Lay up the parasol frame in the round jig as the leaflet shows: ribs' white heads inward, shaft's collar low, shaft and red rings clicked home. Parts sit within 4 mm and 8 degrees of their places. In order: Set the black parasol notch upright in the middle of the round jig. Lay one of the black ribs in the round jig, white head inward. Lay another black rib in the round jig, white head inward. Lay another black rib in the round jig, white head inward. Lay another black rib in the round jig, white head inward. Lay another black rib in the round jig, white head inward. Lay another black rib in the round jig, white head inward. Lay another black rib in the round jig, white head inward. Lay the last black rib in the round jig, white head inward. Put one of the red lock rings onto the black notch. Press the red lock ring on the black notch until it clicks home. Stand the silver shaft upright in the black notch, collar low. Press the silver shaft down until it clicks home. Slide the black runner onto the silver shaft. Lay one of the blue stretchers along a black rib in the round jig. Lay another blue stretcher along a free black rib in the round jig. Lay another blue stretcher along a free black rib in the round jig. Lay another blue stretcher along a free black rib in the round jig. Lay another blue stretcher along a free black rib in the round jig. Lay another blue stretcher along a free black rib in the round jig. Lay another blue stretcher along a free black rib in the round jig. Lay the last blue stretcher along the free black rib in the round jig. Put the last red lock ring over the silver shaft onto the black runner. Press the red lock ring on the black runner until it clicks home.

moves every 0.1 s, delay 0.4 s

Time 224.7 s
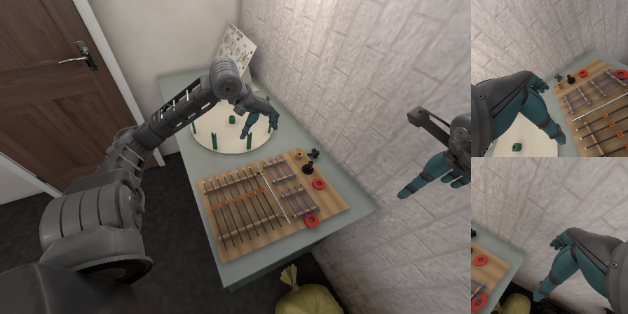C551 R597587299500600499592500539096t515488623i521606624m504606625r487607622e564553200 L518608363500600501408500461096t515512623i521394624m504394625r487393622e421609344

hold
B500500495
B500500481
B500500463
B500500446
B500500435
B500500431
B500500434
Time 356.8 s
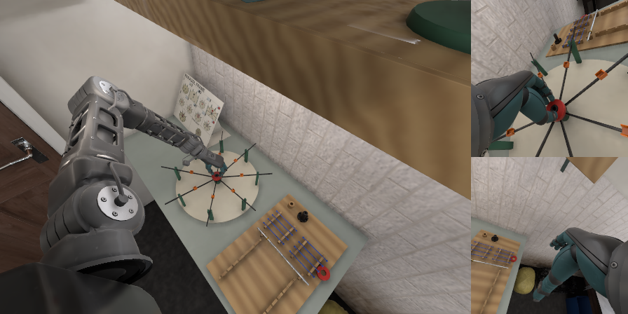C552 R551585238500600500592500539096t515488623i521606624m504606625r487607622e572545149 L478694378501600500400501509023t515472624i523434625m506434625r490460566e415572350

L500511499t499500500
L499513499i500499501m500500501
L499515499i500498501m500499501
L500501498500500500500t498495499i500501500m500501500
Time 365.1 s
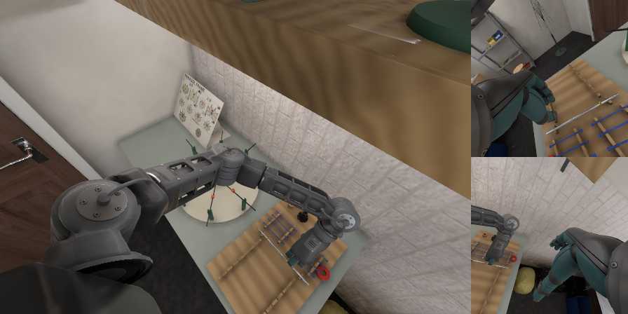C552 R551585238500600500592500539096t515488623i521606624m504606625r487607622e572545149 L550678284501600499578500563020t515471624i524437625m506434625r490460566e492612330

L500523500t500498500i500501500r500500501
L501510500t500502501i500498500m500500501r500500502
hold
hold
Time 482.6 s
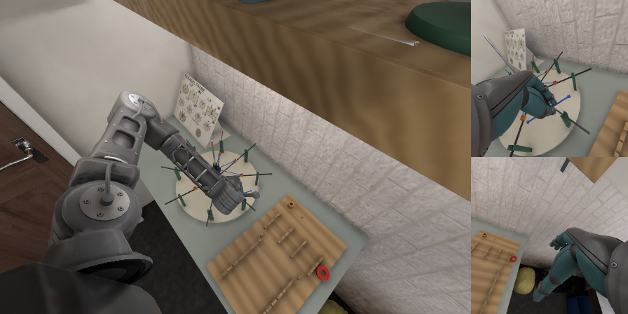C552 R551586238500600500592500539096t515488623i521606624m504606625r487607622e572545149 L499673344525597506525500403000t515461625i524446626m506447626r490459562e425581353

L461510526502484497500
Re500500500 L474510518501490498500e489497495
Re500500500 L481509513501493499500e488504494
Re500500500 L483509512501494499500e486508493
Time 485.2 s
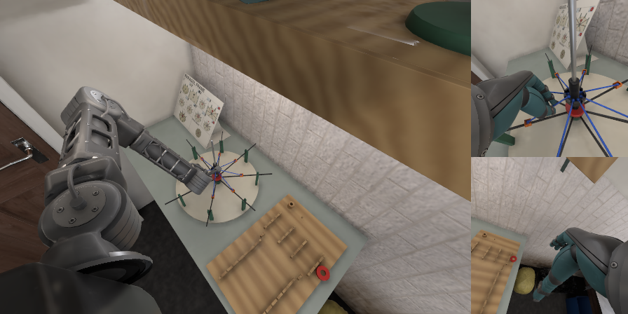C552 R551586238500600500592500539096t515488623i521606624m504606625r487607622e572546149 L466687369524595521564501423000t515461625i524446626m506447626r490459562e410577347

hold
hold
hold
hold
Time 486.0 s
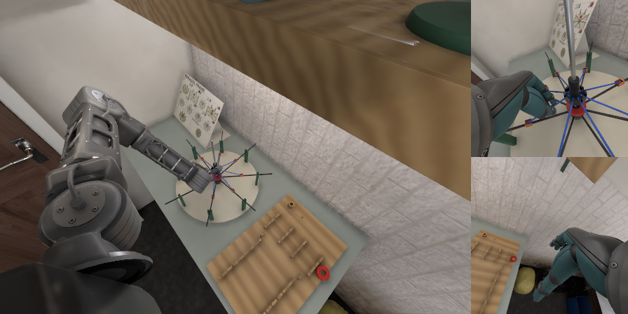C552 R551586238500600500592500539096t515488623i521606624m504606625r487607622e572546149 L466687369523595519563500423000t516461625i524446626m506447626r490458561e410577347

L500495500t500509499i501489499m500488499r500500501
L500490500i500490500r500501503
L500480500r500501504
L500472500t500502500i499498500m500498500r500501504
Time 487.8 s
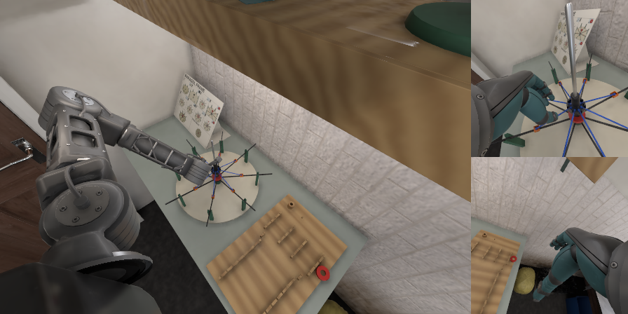C552 R551586238500600500592500539096t515488623i521606624m504606625r487607622e572546149 L466674369522595519564501423032t514481626i523423628m506444618r490460566e400573342

hold
hold
L507499495500503500500t500489501i500511502m500500499
L515497489501506499500
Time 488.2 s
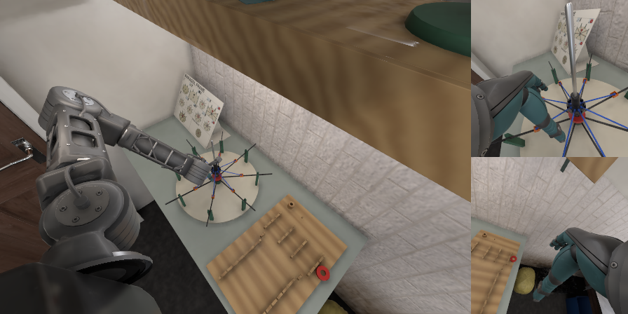C552 R551586238500600500592500539096t515488623i521606624m504606625r487607622e572546149 L466674369522595519564501423071t515511623i515394624m506456577r490460566e400573342

L527496479501512499500t500486501i500513501
L536497472501516498500t500488500i500511500
L545499466501520498500t500498500i500501500
L548502464501521497500t500495500i500504500m500500498r500500499
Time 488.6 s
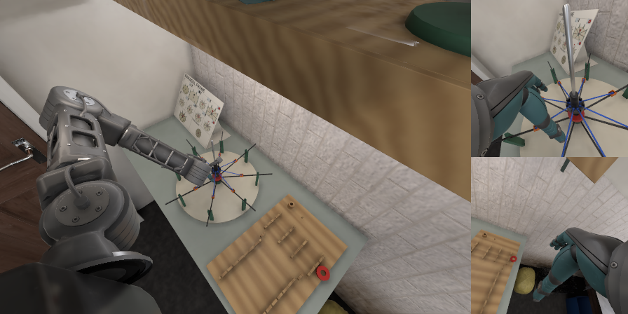C552 R551586238500600500592500539096t515488623i521606624m504606625r487607622e572546149 L469673367524595519561501421059t515504624i515403626m506456575r490460566e402574343

L548504463501521497500t500496500i500504500m499500500r500500501
L548505463501520497500t500496500i500503500m500500501
L548507464501519497500t500501500i500499500m500500501r500500501
L548508464500519497500t500496500i500503500m500500499r500500499e541518510
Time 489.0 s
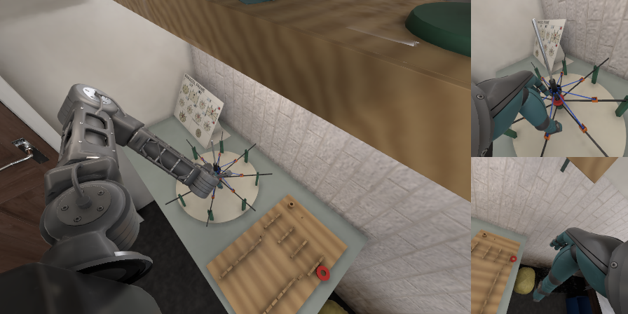C552 R551586238500600499592500539096t515488623i521606624m504606625r487607622e572546149 L485673354530594514539501408048t515496625i515410626m506456574r490460566e412576348

L548508464500519497500t500499500i500502500m500500499r499500500
L547509463500519497500t500497500i500503500m500500499r500500499
L549509464500519497500t500501500i500499500m500500501r500500501
L548510464499518497500t500497500i500504500m500500499r500500499
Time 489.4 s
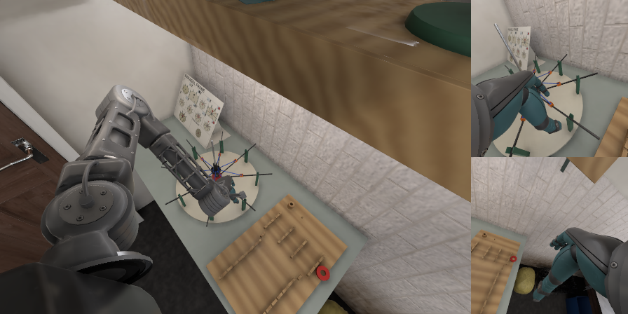C552 R551586238500600499592500539096t515488623i521606624m504606625r487607622e572546149 L505675338537593505513501401043t515492625i515413626m506456574r490460566e429581354

L547511464499518498500t500501500i500500499m500500501r500500501e544514497
L547511464499519498500t500497500i500504500m500500499r500500499e544513494
L549512465499519497500t500501500i500498500m500500501r500500501e543512492
L548513465499518497500t500501500e540513490
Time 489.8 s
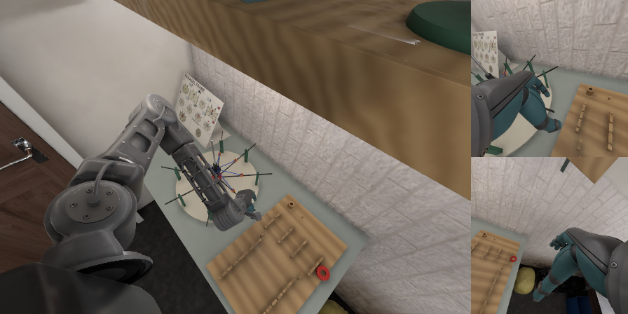C552 R551586238500600499592500539096t515488623i521606624m504606625r487607622e572545149 L524679323541591495487500401039t515490625i515416626m506456574r490460566e446589355

L547514465499518497500e539512488
L548514465499519498500e538511486
L547516465498519498500e538511483
L547517465498518497500e537511481
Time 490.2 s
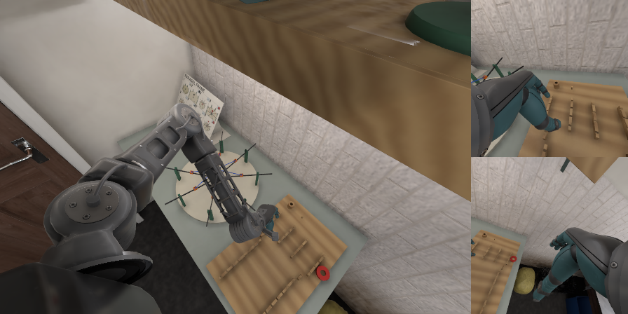C552 R551586238500600499592500539096t515488623i521606624m504606625r487607622e572545149 L543684308541590483462500407038t515490625i515417626m506456574r490460566e464594352

L546520466498518497500e535512479
L545521467498518498500e534513476
L540522471498515499500e530514475
L533522476499512499500e525514476
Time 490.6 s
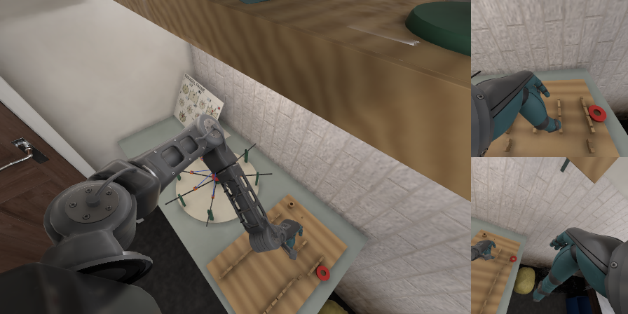C552 R551586238500600499592500539096t515488623i521606624m504606625r487607622e572546149 L562690293538588471440500420039t515490625i515416626m506456574r490460567e479599345

L522519483499507499500e517512481
L513513490
L505506496
hold
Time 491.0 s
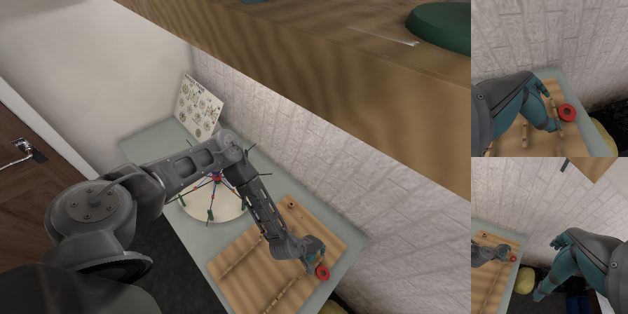C552 R551586238500600499592500539096t515488623i521606624m504606625r487607622e572546149 L578699280533586461424499435039t515490625i515416626m506456574r490460567e492605335

L500500501
hold
hold
hold
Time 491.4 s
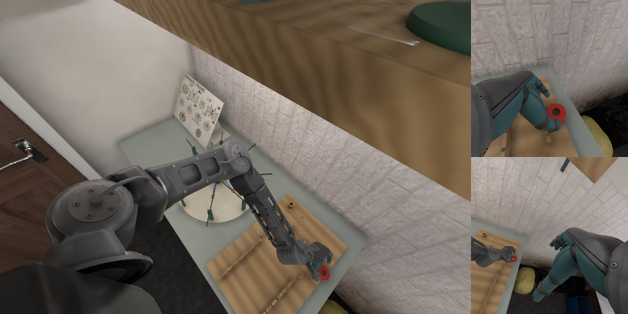C552 R551586238500600500592500539096t515488623i521606624m504606625r487607622e572546149 L581703277532586460423500437039t515490625i515416626m506456574r490460567e495607331

hold
L501502498
L503506496500500501500
L504510494
L505512494501500501500
L503512496
L501510498
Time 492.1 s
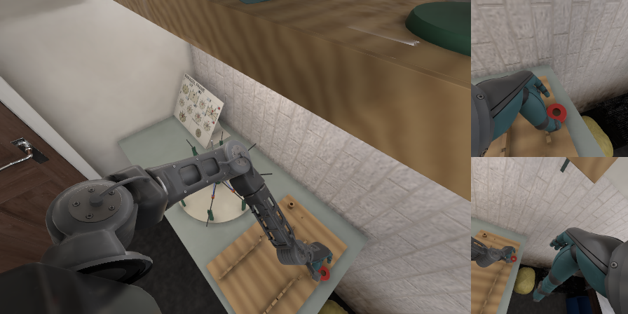C552 R551586238500600500592500539096t515488623i521606624m504606625r487607622e572546149 L581704277532586460423499437039t515490625i515416626m506456574r490460567e495608330

L500507500
L500504500
hold
hold
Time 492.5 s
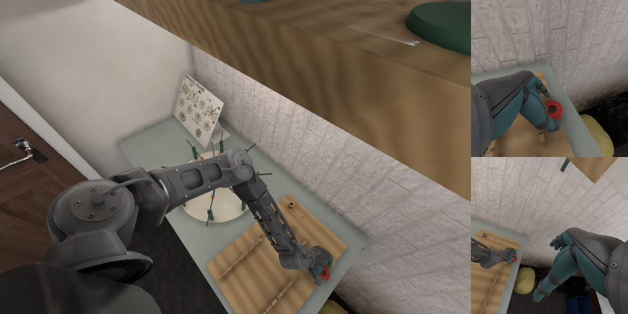C552 R551586238500600499592500539096t515488623i521606624m504606625r487607622e572546149 L583708275531587461423499437039t515490625i515416626m506456574r490460567e497611327

hold
L500501500
L500502500
hold
hold
Lt499500500
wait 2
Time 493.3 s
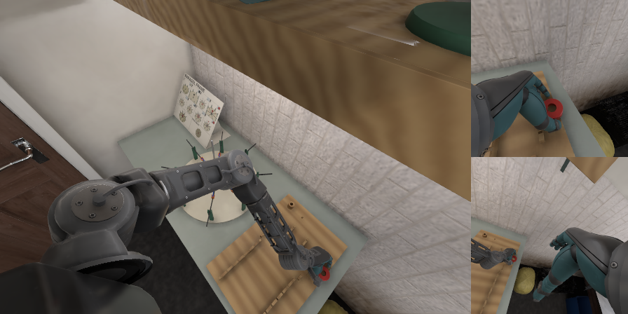C552 R551586238500600500592500539096t515488623i521606624m504606625r487607622e572546149 L583709275531587461423499437040t516491625i515416626m506456574r490460567e497612326

Lt499496500i500504500
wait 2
Lt499496500i499505500
L499502500t499496500
Li500505500
Lt499496500i500505500
Li500505500
Lt499496500i500506500
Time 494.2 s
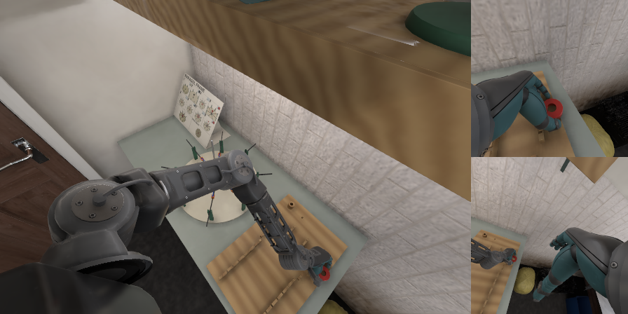C552 R551586238500600500592500539096t515488623i521606624m504606625r487607622e572546149 L583709275531587461423499437034t516487625i515420626m506456574r490460567e497612326

Lt499500500i500502500
Lt499495499i500505499m500500499r500500499
Lt500492499i501508499m500500497r500500497
hold
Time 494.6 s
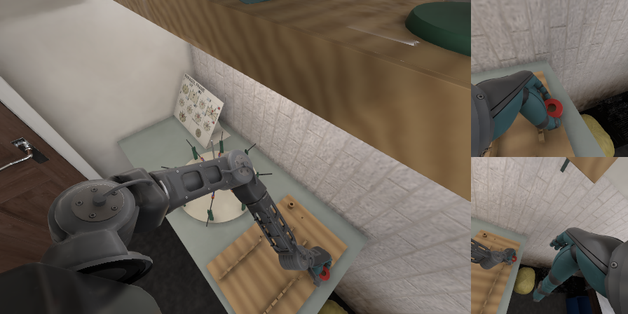C552 R551586238500600500592500539096t515488623i521606624m504606625r487607622e572546149 L583709275531587461423499437031t516486625i515423626m506456574r490460567e496612326

Lt500492499m500500497r500500497
L499503500499501501500i500508499m500500497r500500497
hold
Lt500492499m500500497r500500497
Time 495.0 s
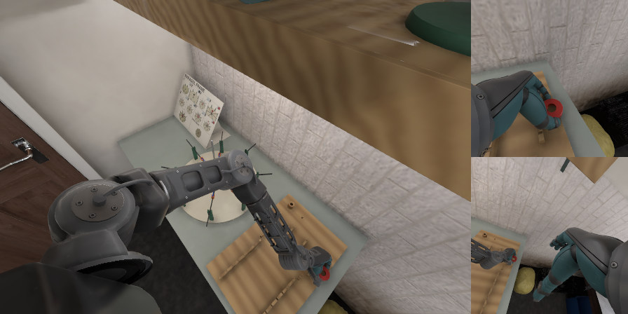C552 R551586238500600500592500539096t515488623i521606624m504606625r487607622e572546149 L583709275531587461423499437030t516485624i516425626m506456572r490460564e496612326

L498503499
Lm500500497r500499497
hold
L498502499m500500497r500499498
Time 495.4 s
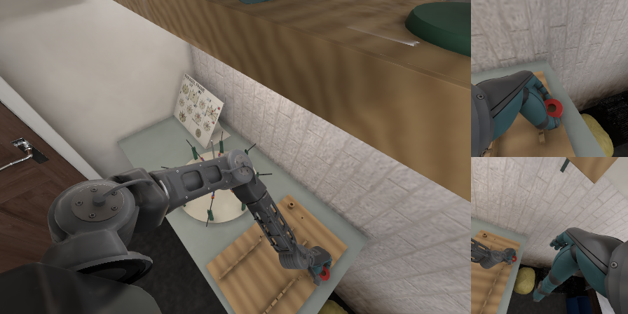C552 R551586238500600500592500539096t515488623i521606624m504606625r487607622e572546149 L583709275531586460422499437030t515485624i515425626m506456569r490460561e496611327

L498499499e503496501
L498494500
L496490502500499500500
L493485507
L483479516500498500500
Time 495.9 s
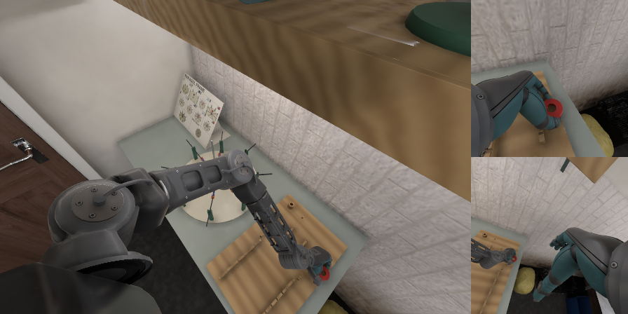C552 R551586238500600500592500539096t515488623i521606624m504606625r487607622e572546149 L583709275531586460422499437029t515485624i515425626m506456565r490458558e497611327

L474472526500497500500t500492500i501508499m500499500r500499500e477477531
L466467534500496500500t500495500i501505499e468472536
L464466534500496500500t499499501i499502501m500500510r500502509e463473534
L475478523500497500500t499498501i499501501m500501510
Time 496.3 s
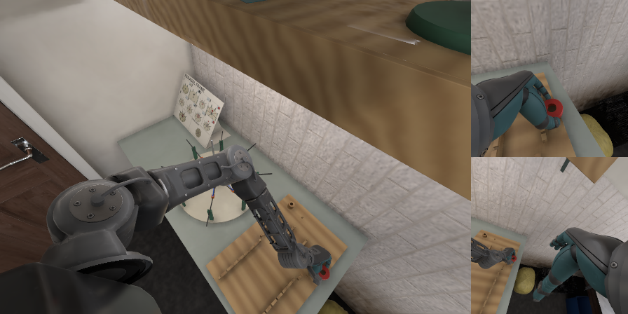C552 R551586238500600500592500539096t515488623i521606624m504606625r487607622e572545149 L581704276531587461423499436023t516481624i515430625m506456564r490458558e494607332

L489491509t499497501i499501501
Lt500495500i500505500r500500502
Lt500494500i500505500
Lt500494500i501506500
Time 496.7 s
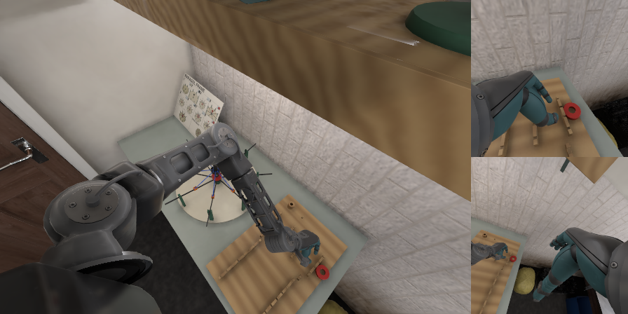C552 R551586238500600500592500539096t515488623i521606624m504606625r487607622e572546149 L568691290533587463427499432015t515476624i516434625m506456569r490459562e481597345

Lt500495500i501506500
Lt500495500i501506500
L500500500t500494500i501506500
Lt500494500i501506500
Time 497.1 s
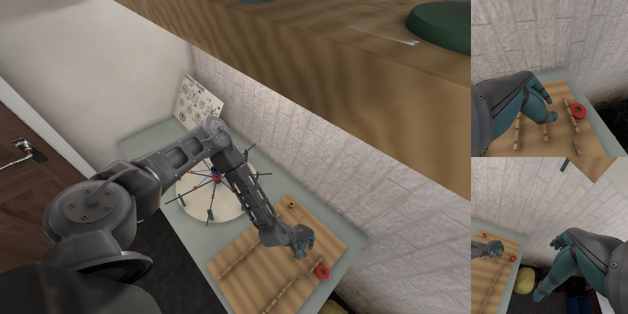C552 R551586238500600500592500539096t515488623i521606624m504606625r487607622e572546149 L567691290534587463427499432008t515471625i515439626m506457574r490460566e481597345

L501499499t500507500i499494500
L505498495500501500500t500521499i498476499
L512498491500502500500t500527499i498469499
L521504484500503499500
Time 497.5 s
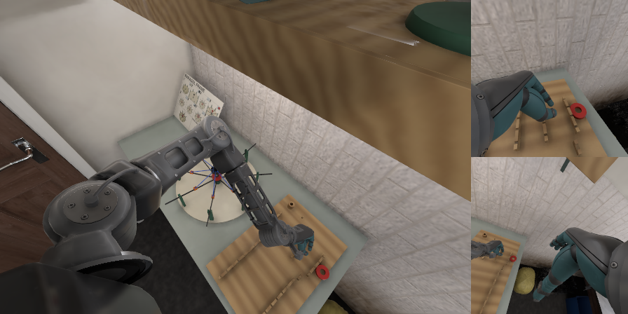C552 R551586238500600500592500539096t515488623i521606624m504606625r487607622e572546149 L567691290533587463427499432000t515464625i517445626m506457574r490460566e481597345

L526513480500503499500t500511500e525511481
L526524477500504500500i500497500e527517476
L521528481500503500500e522519476
L514524488e513517482
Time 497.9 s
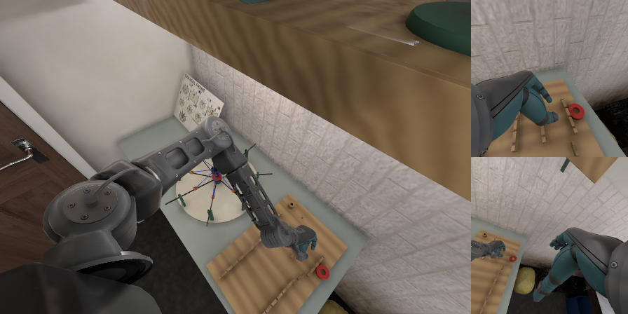C552 R551586238500600500592500539096t515488623i521606624m504606625r487607622e572546149 L570690288533587462425499433030t515484624i515422626m506456574r490460566e484598343

L507516494500501499500e507511488
hold
hold
L500500500
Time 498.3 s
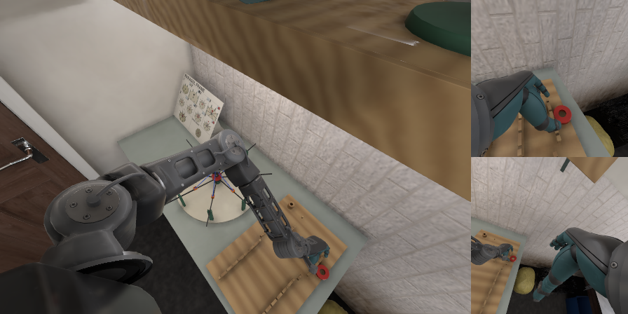C552 R551586238500600499592500539096t515488623i521606624m504606625r487607622e572546149 L579700280531586460423499437040t515491624i515416625m506456574r490460566e493605334

hold
hold
hold
hold
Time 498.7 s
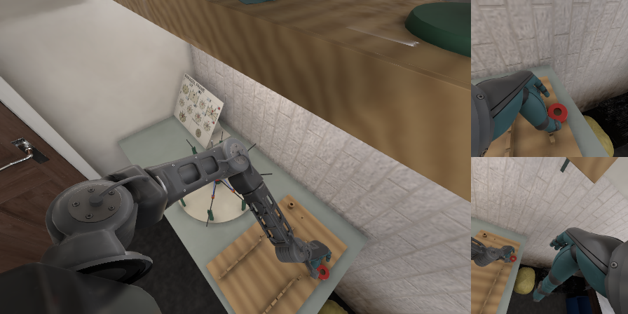C552 R551586238500600500592500539096t515488623i521606624m504606625r487607622e572546149 L580703279532586460422500437040t515491624i515416625m506456574r490460566e494607332

L502503498500500501500
L503506496
L505510494
L505512493
L504513495
L502511497500500501500
L501507499
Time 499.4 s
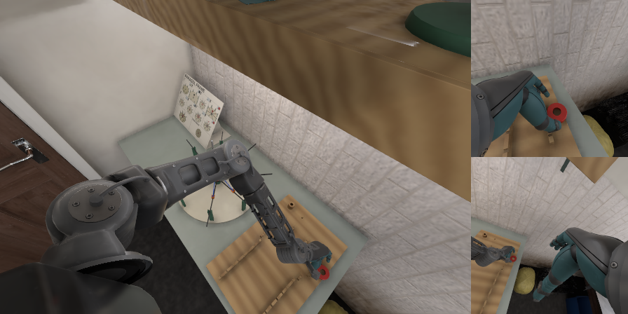C552 R551586238500600500592500539096t515488623i521606624m504606625r487607622e572546149 L581704278531586460422499437040t515491624i515416625m506456574r490460566e495608330

L501504500
hold
hold
hold
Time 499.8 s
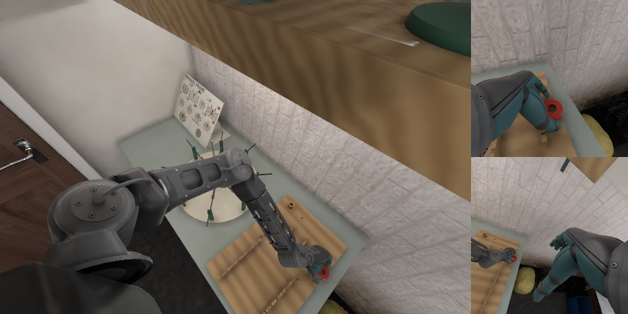C552 R551586238500600499592500539096t515488623i521606624m504606625r487607622e572546149 L582709276530587460422498437040t515491624i515416625m506456574r490460566e496611327

hold
hold
L500501499
hold
hold
Lt500494500i500505500
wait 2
R500500500 Lt500496500i500505500
Li500505500
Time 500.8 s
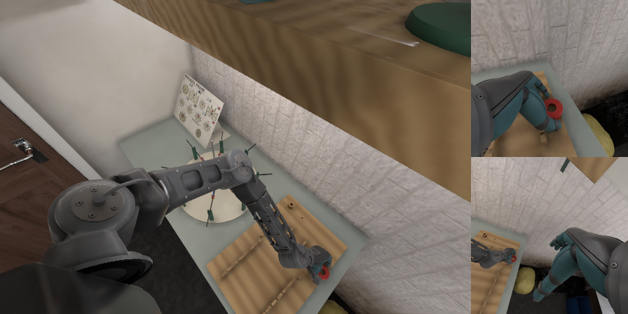C552 R551586238500600500592500539096t515488623i521606624m504606625r487607622e572546149 L583709276531587460422499437040t515491624i515416625m506456574r490460566e496611327

Lt500497500i500505500
Lt500496500i500505500
Li500505500
R500500500 Lt500499500i500501500
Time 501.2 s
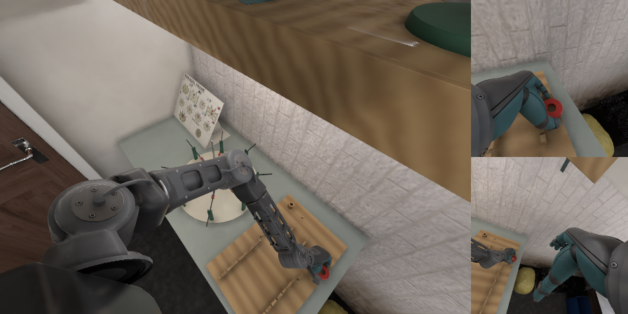C552 R551586238500600500592500539096t515488623i521606624m504606625r487607622e572546149 L583709276530587460422499437032t515485625i515420625m506456574r490460566e496611327

Lt500495499i501505499m500500499r500500499
Lt500493499i501507499m500500497r500500497
Li501508499
Lt500493499i500508499m500500497r500500497
Lm500500497r500500497
Lm500500497r500500497
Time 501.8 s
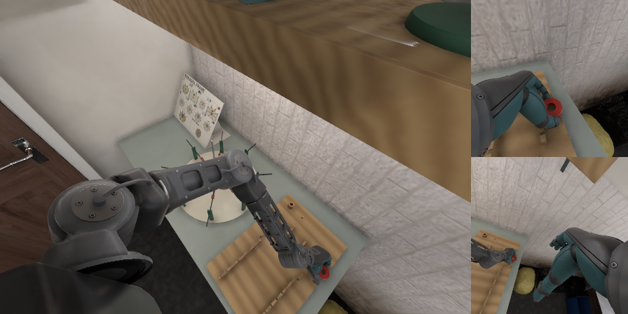C552 R551586238500600500592500539096t515488623i521606624m504606625r487607622e572546149 L583710276530587460422499437028t516483624i516423625m506456573r490460565e496611327

L499501500
Lm500500497r500499497
hold
hold
L500498499m500499498r500499499
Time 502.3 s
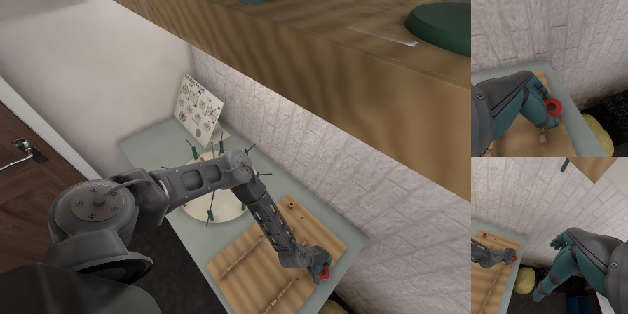C552 R551586238500600500592500539096t515488623i521606624m504606625r487607622e572546149 L583709276530587460422499437028t516483624i515424625m506456568r490460560e496611327

L500495499
L501492499
L501490499e503493503
L501484499e503489506
L500477501e500485510
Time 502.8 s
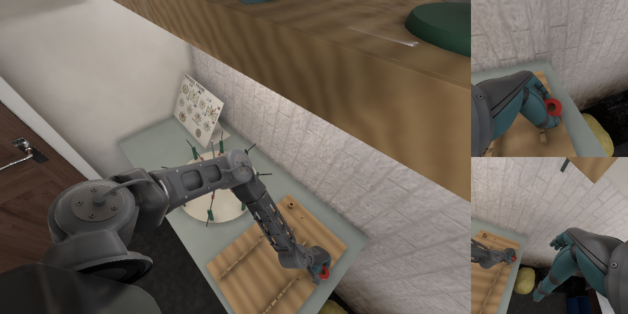C552 R551586238500600500592500539096t515488623i521606624m504606625r487607622e572546149 L582709275530587460422498437028t516483624i515424625m506455565r490458558e496611327

L493470507500499500500e493481518
L485466515500498500500e485477525
L473465526500496500500e474475532
L465465533500495500500e463474535
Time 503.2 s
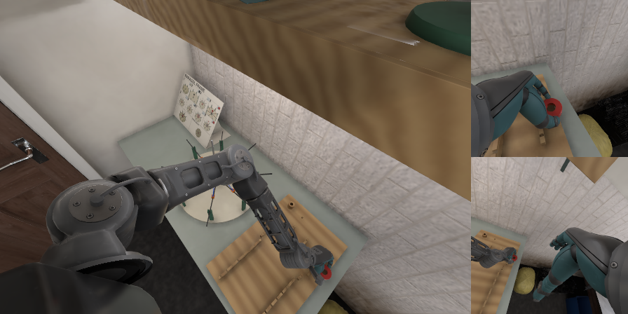C552 R551586238500600500592500539096t515488623i521606624m504606625r487607622e572546149 L583702275530587460422498437028t516483624i515424625m506455565r490458558e497607330

L460466537500495500500e455474535
L459466538500496500500e450473532
L459466539500496500500e446472528
L458466539500495500500e441474523
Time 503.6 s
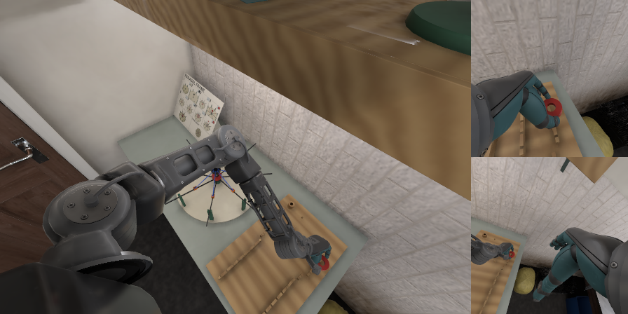C552 R551586238500600500592500539096t515488623i521606624m504606625r487607622e572545149 L573688284533587462425499434028t516483624i515424625m506455565r490458558e487597342

L458467539499495500500e437476517
L458468539499495500500e431477512
L458468539500496500500e427479505
L458468539500496500500e424483497
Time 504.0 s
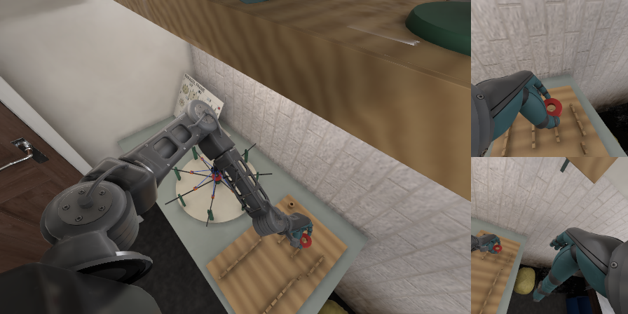C552 R551586238500600500592500539096t515488623i521606624m504606625r487607622e572546149 L557674300535587465430500429028t516483624i515424625m506455565r490458558e466586353

L458468540500496500500e421487488
L458468540500495500500
L458469540500495500500
L457470540500495500500
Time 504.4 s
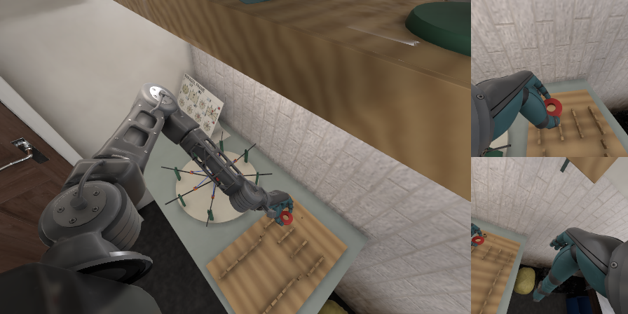C552 R551586238500600500592500539096t515488623i521606624m504606625r487607622e572546149 L540661316537587467434500425028t516483624i515424625m506455565r490458558e437578356

L457470541500496500500
L456470541500496500500e444488460
L457471541500495500500
L456472541500495500500
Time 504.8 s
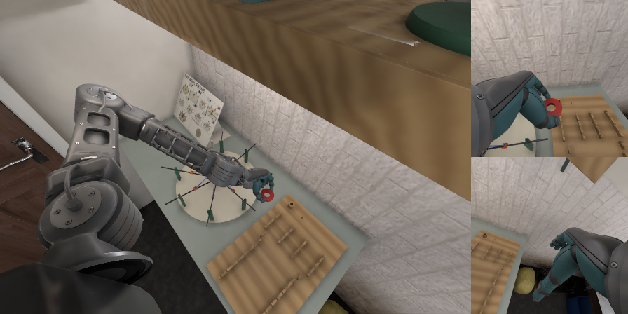C552 R551586238500600500592500539096t515488623i521606624m504606625r487607622e572546149 L524649333539587470439500421028t516483624i515424625m506455565r490458558e406575345

L456474542500495500500
L455475543500495500500e480468469
L455479543500495500500e484471472
L455483542500495499500e486480474
